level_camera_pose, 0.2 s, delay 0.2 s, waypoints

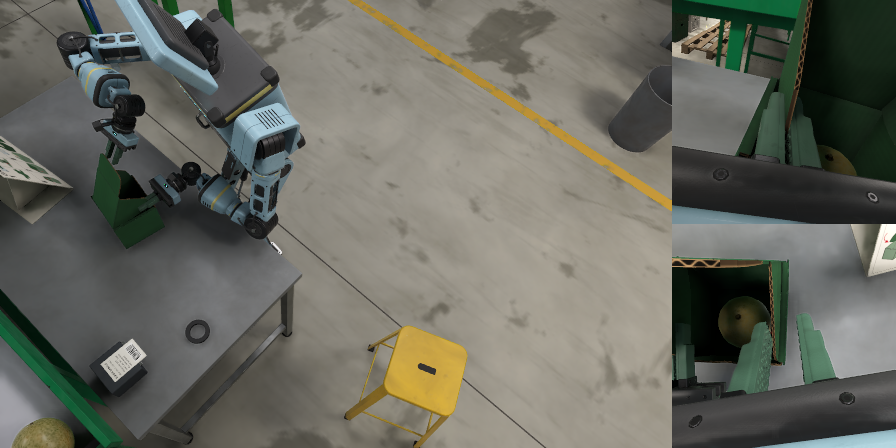R -624 1374 938, -42 81 -40, -78 -11 61, 23. L -537 1485 819, -71 -2 -70, -70 -5 71, 2. Base. Camera 1647, 8 88 47, 100 -9 0
R344844484458581460422489561023 L366871455429498430430495571002 B500500500

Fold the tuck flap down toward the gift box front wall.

R338835485466586462409480537018 L366872455429500430430496571000 B499500500
